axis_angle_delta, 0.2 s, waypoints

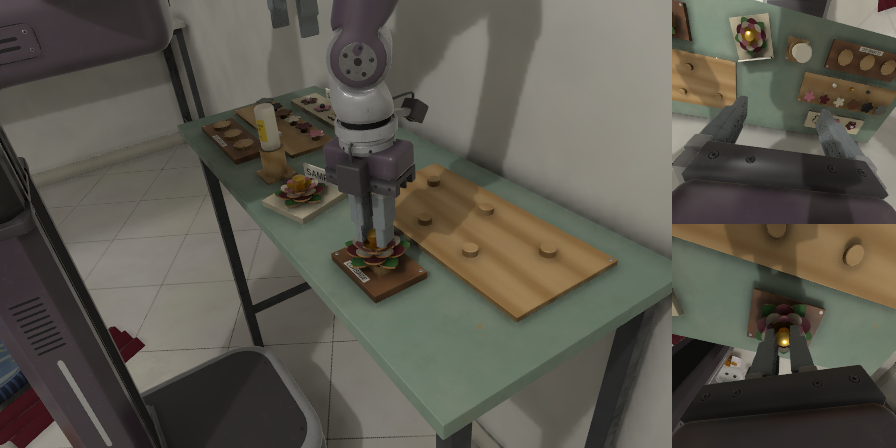R 271 -343 61, 0 0 -100, 43 -90 0, 20. L 350 -23 257, 0 0 -100, 0 100 0, 94. Base. Camera -4 -791 423, 37 75 -55, 86 -50 -11

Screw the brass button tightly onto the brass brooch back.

right position: 0.0 0.0 0.6; rotation: -0.49 -0.75 0.45 0.1; gripper: 3.0
left rotation: -0.55 -0.73 -0.41 0.1
base: 0.0 0.0 -0.1
